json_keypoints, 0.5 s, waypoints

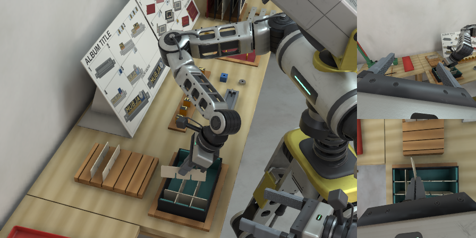R 375 -66 98, 41 -19 -89, -40 -92 1, 1. L 356 286 357, 67 -73 -14, -74 -62 -28, 110. Base. Camera 687 748 1051, -25 -71 -66, -95 31 4
{"right": {"points": [324.8, -44.0, 205.0, 378.8, -56.5, 98.0, 370.3, -76.2, 98.2]}, "left": {"points": [276.0, 374.0, 373.7, 308.1, 246.1, 338.5, 403.8, 326.2, 374.7]}, "base": [0.0, 0.0, 0.000]}

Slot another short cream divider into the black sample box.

{"right": {"points": [313.6, -22.5, 203.9, 364.1, -45.2, 97.0, 352.9, -61.8, 97.1]}, "left": {"points": [275.9, 373.8, 373.6, 308.1, 245.9, 338.5, 403.8, 326.0, 374.6]}, "base": [-0.2, 0.0, 0.000]}
